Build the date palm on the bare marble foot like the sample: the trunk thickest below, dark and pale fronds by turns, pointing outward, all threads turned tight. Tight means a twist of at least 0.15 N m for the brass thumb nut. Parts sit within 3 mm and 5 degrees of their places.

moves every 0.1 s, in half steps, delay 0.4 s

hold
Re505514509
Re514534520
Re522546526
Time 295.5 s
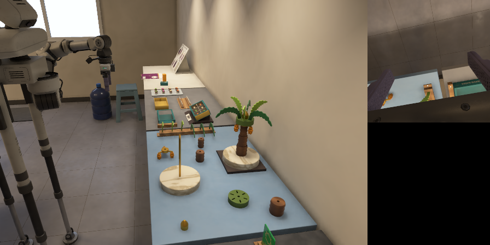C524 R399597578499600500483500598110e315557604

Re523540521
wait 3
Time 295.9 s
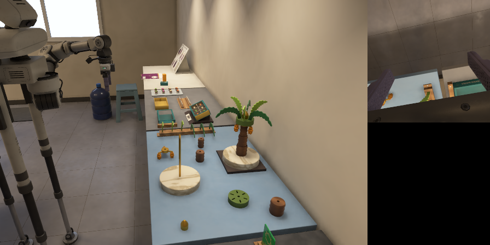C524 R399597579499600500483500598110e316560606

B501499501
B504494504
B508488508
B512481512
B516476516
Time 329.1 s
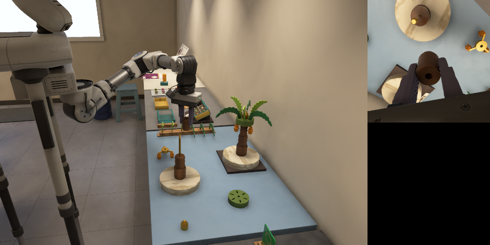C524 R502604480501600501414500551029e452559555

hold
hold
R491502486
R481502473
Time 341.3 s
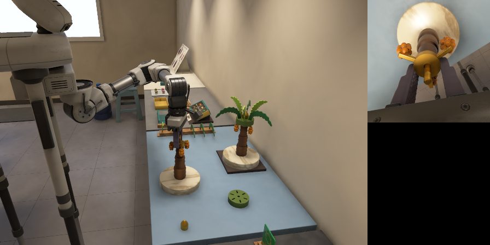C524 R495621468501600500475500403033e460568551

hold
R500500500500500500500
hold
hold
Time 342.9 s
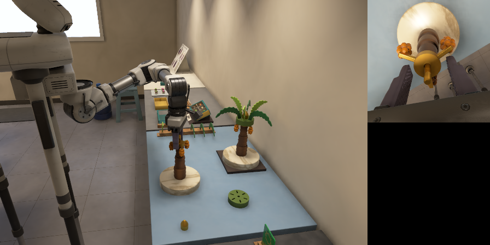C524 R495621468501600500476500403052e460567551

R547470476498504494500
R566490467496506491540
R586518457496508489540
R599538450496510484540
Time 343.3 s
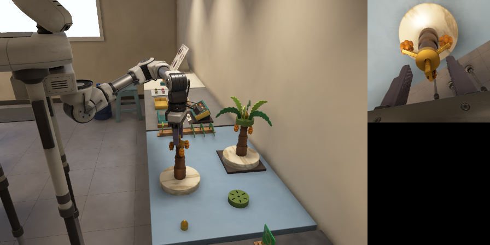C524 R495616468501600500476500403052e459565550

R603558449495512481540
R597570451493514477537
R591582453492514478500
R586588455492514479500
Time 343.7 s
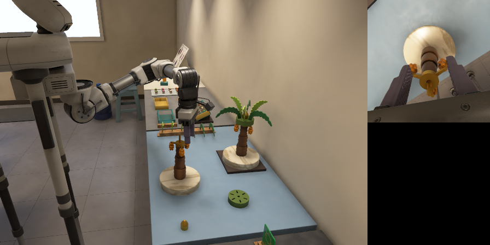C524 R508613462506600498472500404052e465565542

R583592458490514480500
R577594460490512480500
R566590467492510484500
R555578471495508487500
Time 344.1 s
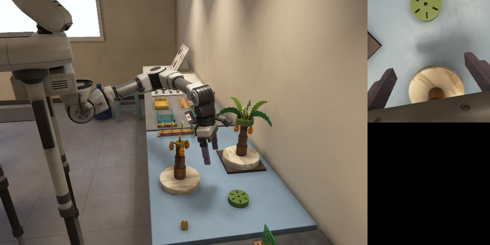C524 R529626452519598493464500407103e472573533

R541558478
R525538486498502494500
R512520493
hold
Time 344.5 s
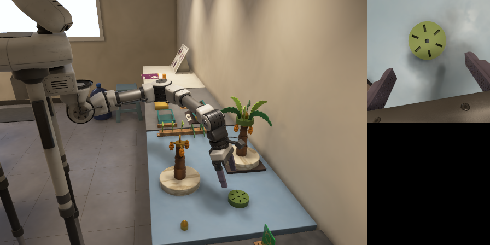C524 R545645444530594485456500410103e477585527

hold
hold
R506520498
R511542496
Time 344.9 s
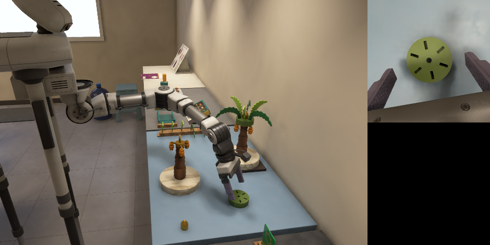C524 R551654440533593483454501411103e479591523

R512550493
R511540494
R505522496
hold
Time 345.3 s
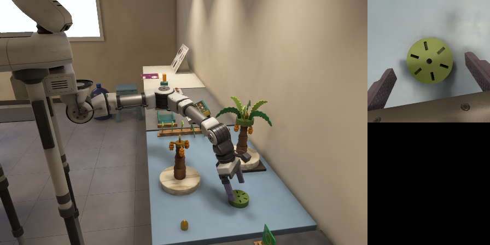C524 R551655440533593483454501411103e479592522

hold
R500500500500500500460
R500500500500500500460
R500500500500500500460
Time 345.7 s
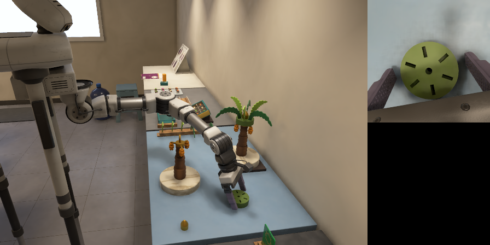C524 R553664439533593483454500411103e480596520

hold
R500500500500500500460
R500500500500500500460
R500500500500500500490
R500500500500500500490
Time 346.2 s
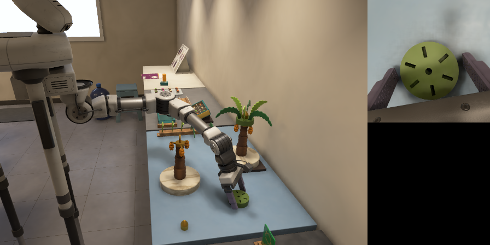C524 R553664439533593483454501411089e480596520

R500500500500500500490
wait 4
R500480500
R498456501500504500500
R496424501500518500500
R491404505500534500500
R479392512500554500500
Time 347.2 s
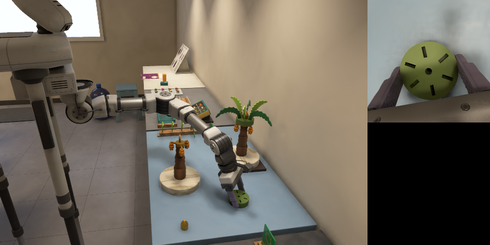C524 R553664439533593483454501411076e480596520

R465390522500570500500
R454392532501584502500e481482548
R444398538501592502500
R436410545501596502500
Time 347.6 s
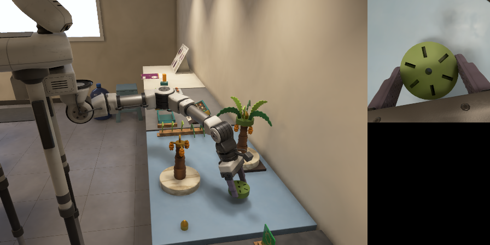C524 R552650440531593479443501418076e479590522

R428418553501596502500
R420428560501596502500
R416436566501596502500
R410448574501592502500
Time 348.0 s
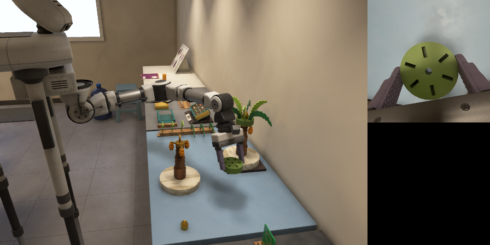C524 R543628445515593466408501462076e475585532

R410458579501584502500e475488541
R418472571501568502500e466470547
R431484560501550502500e460454547
R450494544501532502500e467462536
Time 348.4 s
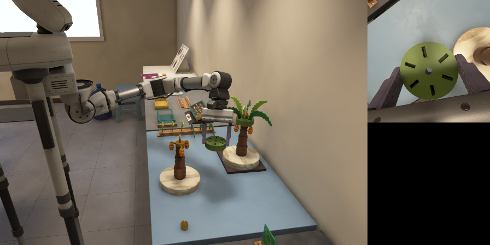C524 R527612457490593464404501529076e472583539

R468498529501518502500e477478524
R484500515
R495500504
hold
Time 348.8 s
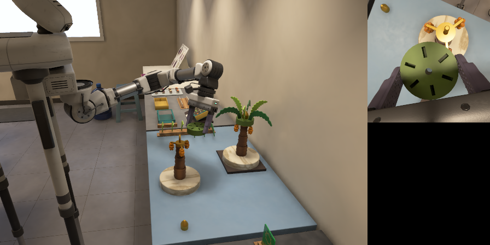C524 R510605472474593473430501571076e465577548

hold
R485500489
R470500477
R458500469500498500500
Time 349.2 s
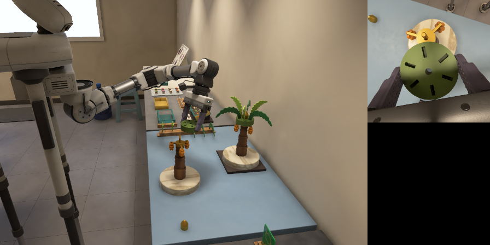C524 R506605475471593476436500577076e462574551

R457500465500496500500
R464502473
R478506482
R491512493
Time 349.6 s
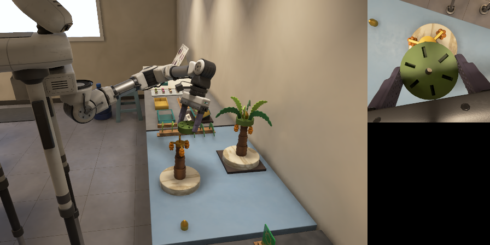C524 R502605472471593476436500576076e462574551

R497514497
R500514500
R500512500
R500508500
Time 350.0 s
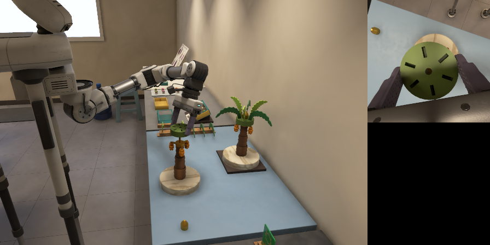C524 R496606467472593476434500575076e461574552

hold
hold
R501510502
R500522500
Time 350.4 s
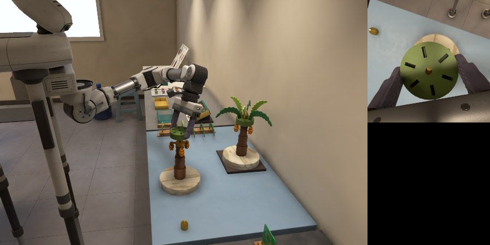C524 R495609467472593475434500575076e461575552

R500528500
R500526500
R500532500
R501540502
hold
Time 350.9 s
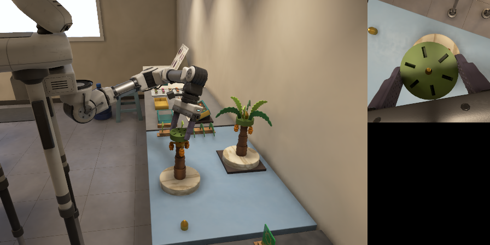C524 R495611467472593475434500575076e461577553

hold
R500540500
hold
R500538500
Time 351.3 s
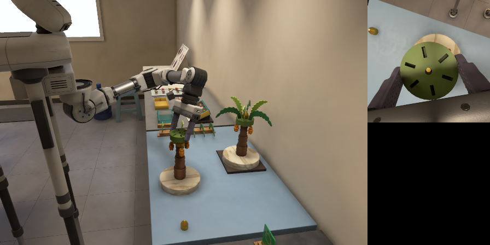C524 R495611467472592474434501576076e461578553

R500526500
R500516500
R500506500
R500498500
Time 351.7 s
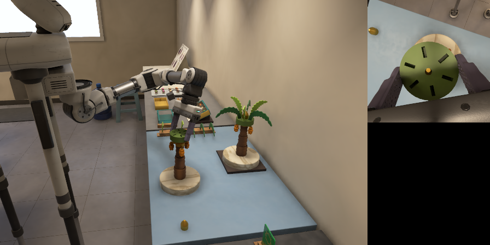C524 R495612467472592474434502575076e461578553

R500496500
hold
hold
hold
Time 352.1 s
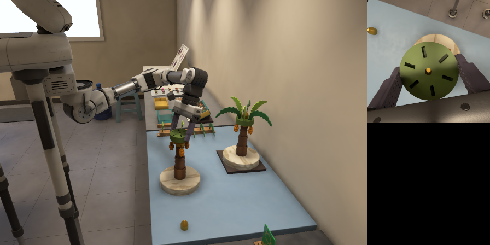C524 R495612467472593475434500575076e461578553

hold
R500504500
R500510500e497498503
R500512500
R500500500
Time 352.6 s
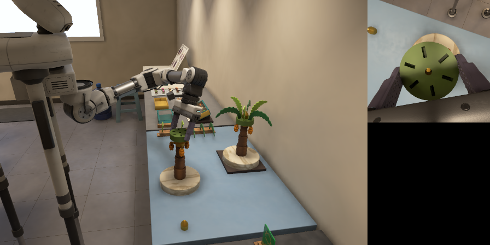C524 R495611467472593476434500575076e461577553

hold
hold
hold
hold
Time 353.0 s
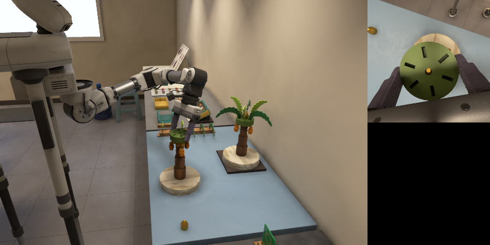C524 R495612467472593475434500575076e461576553

hold
hold
R499498498
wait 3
R500502500
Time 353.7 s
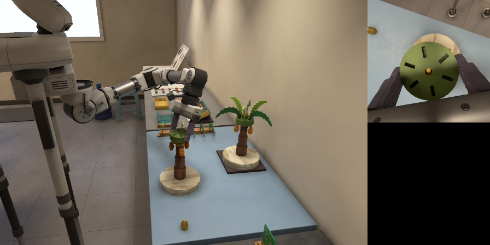C524 R495612467472593475434500575076e461576553

R500508500
R500512500
R500512500
R500512500
R500512500
R501512502
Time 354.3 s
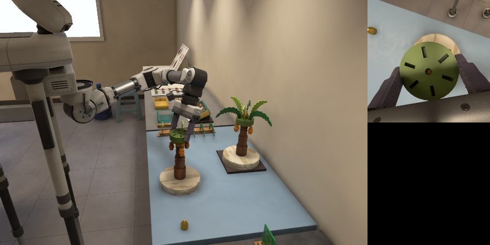C524 R495612467472593475434500575076e461576553

R501512502
R500510500
R499506498
hold
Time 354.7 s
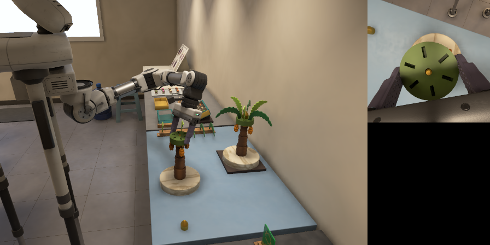C524 R495615467472593475434500575076e461578553

hold
R500500500
hold
hold
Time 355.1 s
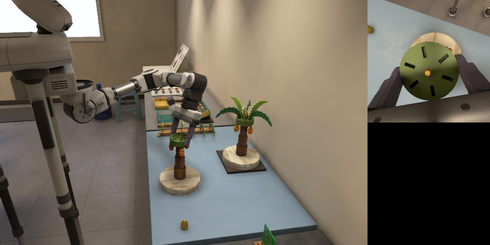C524 R495616467472593475434500575076e461579553

hold
hold
hold
R500500500500500500517
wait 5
R500490500
R500468500
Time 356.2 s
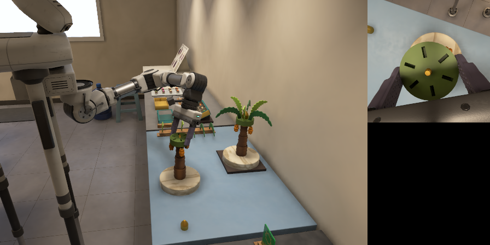C524 R495616467472593475434500575083e461579553

R496454491500498500500
R489452476501496497500
R481464454504496494500
R472484431506494493500
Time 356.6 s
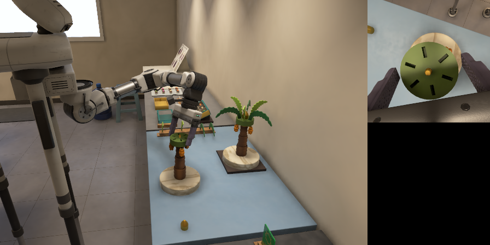C524 R495615467472593475434500575093e461578553

R471512411508492493460
R474538397511488489500
R485558390512486487500
R496572393514484486500
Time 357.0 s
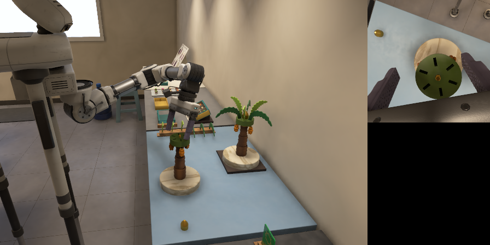C524 R493606460475594477432500574093e462572550

R510582400514484486500
R521590407514484486500
R530596414514484486500
R536600420514486486500
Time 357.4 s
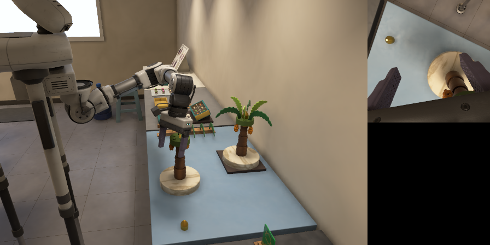C524 R488615439484597483426499568081e469567536

R537598428513488489500
R537590439510490492500
R531572452506492493500
R525550469
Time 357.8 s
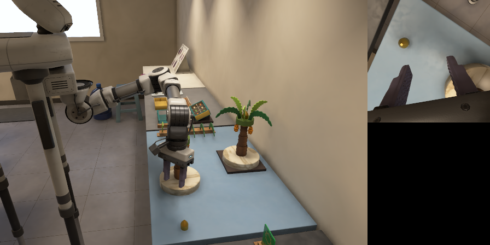C524 R493634420494600493419499559053e477568514

R515528484501498497500
R507512495
hold
R500500500
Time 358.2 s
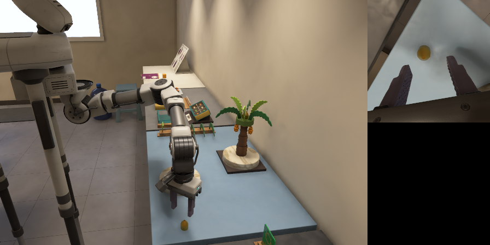C524 R500650408499600499415500553053e480576496

hold
R500508500
R501524502
R500538504
R499546503
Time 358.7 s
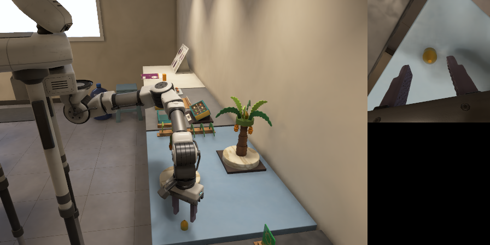C524 R501653407500600500415500553053e481578493

R499544503
R500536500
R501522502
R500510500
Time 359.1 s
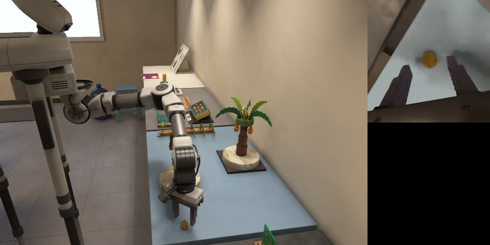C524 R501658407500600500415500553053e481580493

R500502500
R500500500500500500460
R500500500500500500460
R500500500500500500460
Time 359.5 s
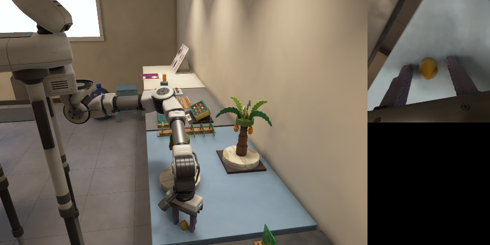C524 R501665407500600500415500553053e482584492

hold
R500500500500500500460
R500500500500500500464
hold
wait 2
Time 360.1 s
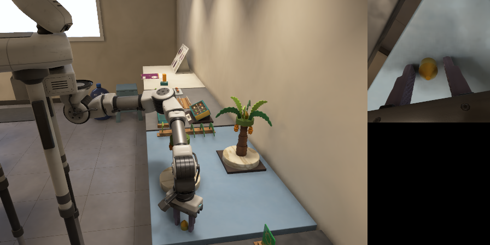C524 R501665407500600500415500553036e482584492

hold
R500478500
R501452502500494500500
R498420511500470500500
R498402522500442500500e488432524
R495396532500420500500e482422532
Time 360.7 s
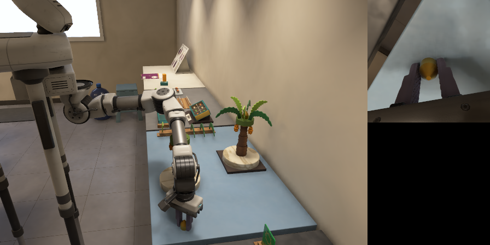C524 R501665407500600500415500553025e482584492

R495402538501406502500e481432539
R494412541501400502500e486458544
R495420543501398502500e492484548
R495426543501398502500e496498546
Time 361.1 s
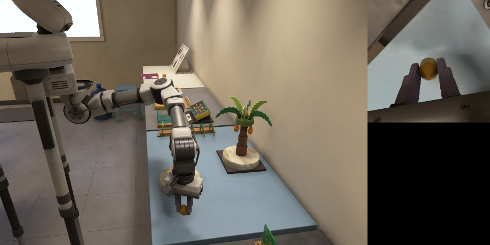C524 R501648410501600500404501527025e480575496

R495430543501396502500e495500544
R495432543500398500500e493496543
R496436546500398500500e486480542
R494438551501398502500e485482544
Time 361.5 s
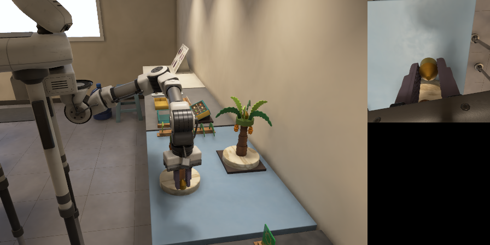C524 R499630419500600500410500457025e477565504

R492440554501396502500e481478548
R493446560501398502500e479482553
R492452569500398500500e476484560
R490464583500398500500e465480573
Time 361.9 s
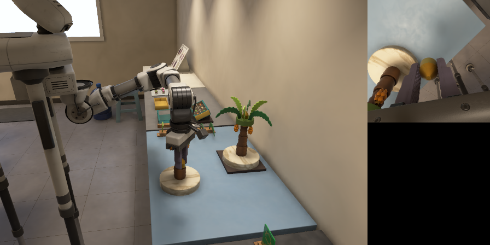C524 R498616428500600500462500408025e475564514

R489478592501402502500e466496579
R489496592501412502500e466508579
R491512584501428502500
R493516562501450502500
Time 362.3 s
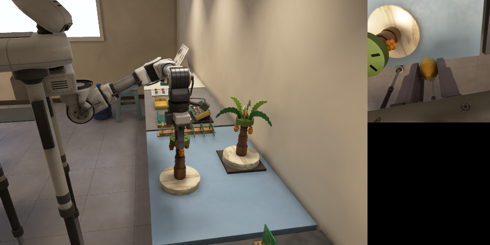C524 R496605442500600500534500406025e471560525

R495512538500472500500
R497508516500488500500
hold
hold
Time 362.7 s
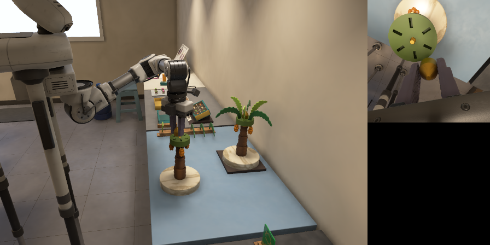C524 R494605460500600500580500440025e463559541

hold
R509500514
R518504525
R516508526
R510512515
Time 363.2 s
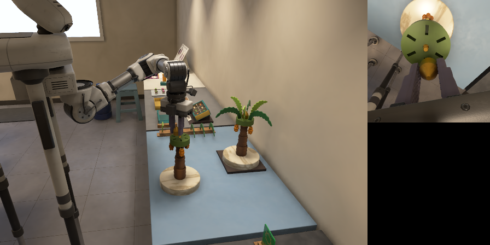C524 R493606463500600500585500447025e460559546

R504512505
R501514502
R500514500
R500512500
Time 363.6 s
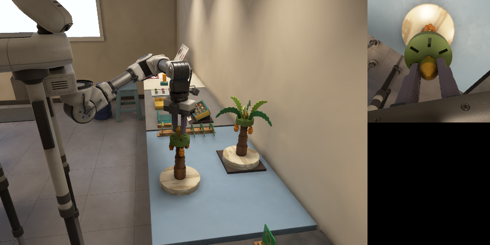C524 R496607467500600500585500447025e459560548

R500506500
hold
hold
R500504500500544500500
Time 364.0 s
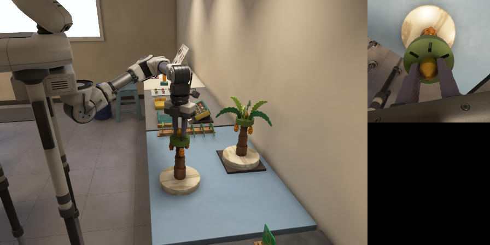C524 R496610468500600500585500447025e459562549

R500504500500588500500
R500504500499610498500
R499504503499614498500
R499504503499614498500
R499504503499614498500e503514503
